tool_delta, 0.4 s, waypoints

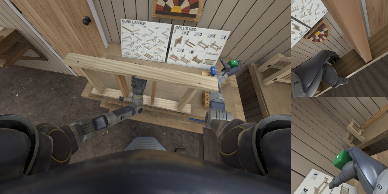R 591 544 558, 21 -1 98, 98 -4 -21, 96, tips 16 -12 123, 21 106 124, 4 105 126, -13 106 122, -28 104 102. L -52 414 352, -2 -100 0, -19 0 -98, 63, tips 16 -8 124, 22 -86 125, 5 -86 125, -12 -86 122, -27 -80 109. Base. Head 0 63. Camera 1568, 0 89 45, 100 0 0

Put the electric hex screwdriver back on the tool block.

R500500468t500500500i500500500m500501500r500500500l500500500 L500500500500500500505t500503500i500497500m500497500r500497500l500496500 B500500500
